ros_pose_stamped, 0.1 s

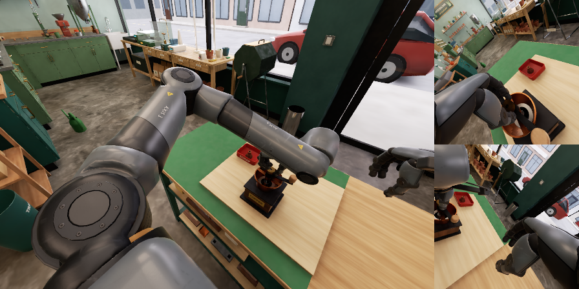R 568 -100 1137, 0 -1 -100, 90 44 -1, 42, tips 17 18 124, 26 75 125, 6 76 125, -13 40 67. L 529 158 1021, 1 -1 -100, -21 -98 1, 26, tips 17 -25 124, 25 -67 124, 6 -67 124, -13 -41 67. Camera 114 55 1469, 57 50 -66, 66 -75 0
right_pose: {position: {x: 0.5680, y: -0.0996, z: 1.1366}, orientation: {x: 0.530, y: 0.848, z: -0.004, w: 0.001}}
right_gripper: {position: 0.0415}
right_thumb: {thumb_x: 0.0168, thumb_y: 0.0175, thumb_z: 0.1238}
right_index: {index_x: 0.0261, index_y: 0.0754, index_z: 0.1251}
right_middle: {middle_x: 0.0056, middle_y: 0.0756, middle_z: 0.1248}
right_ring: {ring_x: -0.0131, ring_y: 0.0401, ring_z: 0.0667}
left_pose: {position: {x: 0.5291, y: 0.1578, z: 1.0205}, orientation: {x: 0.995, y: -0.103, z: 0.005, w: 0.003}}
left_gripper: {position: 0.0256}
left_thumb: {thumb_x: 0.0168, thumb_y: -0.0253, thumb_z: 0.1238}
left_index: {index_x: 0.0254, index_y: -0.0675, index_z: 0.1244}
left_middle: {middle_x: 0.0056, middle_y: -0.0673, middle_z: 0.1244}
left_ring: {ring_x: -0.0131, ring_y: -0.0406, ring_z: 0.0666}

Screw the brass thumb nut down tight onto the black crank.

right_pose: {position: {x: 0.5682, y: -0.0994, z: 1.1366}, orientation: {x: 0.530, y: 0.848, z: -0.004, w: 0.002}}
right_gripper: {position: 0.0419}
right_thumb: {thumb_x: 0.0169, thumb_y: 0.0176, thumb_z: 0.1238}
right_index: {index_x: 0.0262, index_y: 0.0754, index_z: 0.1252}
right_middle: {middle_x: 0.0056, middle_y: 0.0758, middle_z: 0.1248}
right_ring: {ring_x: -0.0131, ring_y: 0.0401, ring_z: 0.0668}
left_pose: {position: {x: 0.5287, y: 0.1585, z: 1.0203}, orientation: {x: 0.992, y: -0.127, z: 0.005, w: 0.003}}
left_gripper: {position: 0.0091}
left_thumb: {thumb_x: 0.0182, thumb_y: -0.0401, thumb_z: 0.1197}
left_index: {index_x: 0.0249, index_y: -0.0622, index_z: 0.1229}
left_middle: {middle_x: 0.0056, middle_y: -0.0619, middle_z: 0.1224}
left_ring: {ring_x: -0.0131, ring_y: -0.0406, ring_z: 0.0646}
